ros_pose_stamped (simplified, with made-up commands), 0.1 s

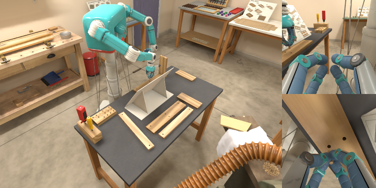R 418 -85 69, 0 -1 -100, -28 -96 1, 2, tips 0 -4 121, 7 0 123, 0 12 123, -7 0 123. L 300 206 127, -28 -96 1, -69 20 70, 13, tips 0 15 122, 12 0 122, 0 -12 122, -12 0 122. Base. Camera 656 -1450 1033, -18 74 -65, 97 24 1
right_pose: {position: {x: 0.4182, y: -0.0847, z: 0.0693}, orientation: {x: 0.990, y: -0.139, z: -0.002, w: 0.004}}
right_gripper: {position: 0.0023}
right_thumb: {thumb_x: 0.0000, thumb_y: -0.0040, thumb_z: 0.1207}
right_index: {index_x: 0.0074, index_y: 0.0000, index_z: 0.1234}
right_middle: {middle_x: 0.0000, middle_y: 0.0118, middle_z: 0.1228}
right_ring: {ring_x: -0.0070, ring_y: 0.0000, ring_z: 0.1229}
left_pose: {position: {x: 0.2995, y: 0.2062, z: 0.1268}, orientation: {x: 0.605, y: -0.361, z: 0.181, w: 0.686}}
left_gripper: {position: 0.0132}
left_thumb: {thumb_x: 0.0000, thumb_y: 0.0146, thumb_z: 0.1225}
left_index: {index_x: 0.0120, index_y: 0.0000, index_z: 0.1222}
left_middle: {middle_x: 0.0000, middle_y: -0.0120, middle_z: 0.1223}
left_ring: {ring_x: -0.0120, ring_y: 0.0000, ring_z: 0.1223}
base: {forward: 0.0000, left: 0.0000, turn_left: 0.000}

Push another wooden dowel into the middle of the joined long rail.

right_pose: {position: {x: 0.4189, y: -0.0836, z: 0.0599}, orientation: {x: 0.991, y: -0.137, z: 0.002, w: 0.000}}
right_gripper: {position: 0.0000}
right_thumb: {thumb_x: 0.0000, thumb_y: 0.0080, thumb_z: 0.1126}
right_index: {index_x: -0.0087, index_y: 0.0010, index_z: 0.1140}
right_middle: {middle_x: 0.0010, middle_y: -0.0092, middle_z: 0.1098}
right_ring: {ring_x: 0.0080, ring_y: 0.0010, ring_z: 0.1139}
left_pose: {position: {x: 0.2996, y: 0.2058, z: 0.1270}, orientation: {x: 0.605, y: -0.361, z: 0.181, w: 0.686}}
left_gripper: {position: 0.0000}
left_thumb: {thumb_x: 0.0000, thumb_y: -0.0014, thumb_z: 0.1125}
left_index: {index_x: -0.0130, index_y: 0.0000, index_z: 0.1052}
left_middle: {middle_x: 0.0000, middle_y: 0.0130, middle_z: 0.1053}
left_ring: {ring_x: 0.0130, ring_y: 0.0000, ring_z: 0.1053}
base: {forward: -0.0001, left: 0.0000, turn_left: 0.000}
